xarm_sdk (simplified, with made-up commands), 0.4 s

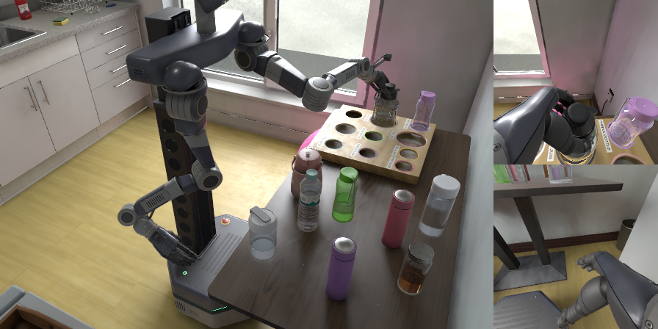R 62 -301 608, 27 54 -80, 89 -45 0, 96, tips 15 -12 123, 21 106 124, 4 106 125, -13 107 122, -28 104 102. L 542 582 931, 60 14 -79, 21 -98 -1, 66, tips 16 -6 125, 21 -86 125, 4 -87 126, -13 -82 122, -28 -82 110. Base. Camera 740 -1051 1692, -39 71 -59, 89 46 -3
right.set_servo_cartesian([62.1, -300.6, 607.7, -179.9, -37.2, 63.2])
right.set_gripper_position(850)
right.move_thumb(14.9, -12.1, 123.1)
right.move_index(21.1, 105.7, 124.2)
right.move_middle(3.9, 106.3, 125.3)
right.move_ring(-12.5, 106.7, 121.6)
right.move_little(-28.2, 104.4, 102.2)
left.set_servo_cartesian([541.9, 582.5, 931.0, -179.1, -38.1, 11.7])
left.set_gripper_position(583)
left.move_thumb(15.9, -5.9, 124.6)
left.move_index(20.9, -86.4, 125.5)
left.move_middle(3.8, -87.1, 125.8)
left.move_ring(-12.7, -82.3, 121.8)
left.move_little(-28.1, -82.3, 109.6)
base.move(0.0, 0.0, 0.0)

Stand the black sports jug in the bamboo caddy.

right.set_servo_cartesian([62.0, -300.6, 607.8, -179.9, -37.3, 63.1])
left.set_servo_cartesian([518.2, 575.9, 961.2, -179.1, -38.1, 11.7])
left.set_gripper_position(810)
left.move_thumb(14.9, 6.5, 124.7)
left.move_index(20.9, -99.3, 125.5)
left.move_middle(3.8, -99.3, 125.9)
left.move_ring(-12.6, -100.1, 122.0)
left.move_little(-27.3, -97.8, 105.5)
